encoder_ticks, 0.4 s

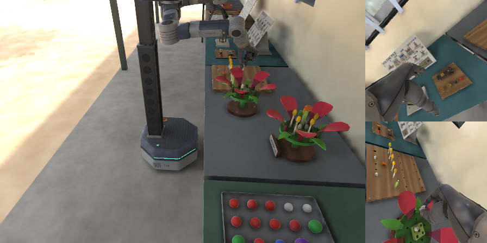R joints 80 85 -82 72 114 -74 -57, 479 -446 1062, 0 1 -100, 70 71 1, 2, tips 15 35 124, 16 58 125, 7 45 63, -10 42 56, -22 42 51. L joints -17 99 82 122 -66 -102 -102, 370 370 1112, -1 0 -100, -100 0 1, 96, tips 15 12 123, 21 -106 124, 4 -106 125, -13 -107 122, -28 -104 102. Torso joints 648. Base. Camera 272 -1591 1519, -8 81 -58, 100 9 -2
2964,3012,1111,2864,3341,1201,1395,2,15,35,124,16,58,125,7,45,63,-10,42,56,-22,42,51,1854,3173,2976,3440,1295,893,891,96,15,12,123,21,-106,124,4,-106,125,-13,-107,122,-28,-104,102,648,0,0,2048

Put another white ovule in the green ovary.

2870,2968,1113,2579,3342,1158,1193,0,16,46,120,18,48,121,7,45,63,-10,43,55,-21,42,51,1856,3172,2977,3441,1296,892,889,96,15,12,123,21,-106,124,4,-106,125,-13,-107,122,-28,-104,102,649,0,0,2048
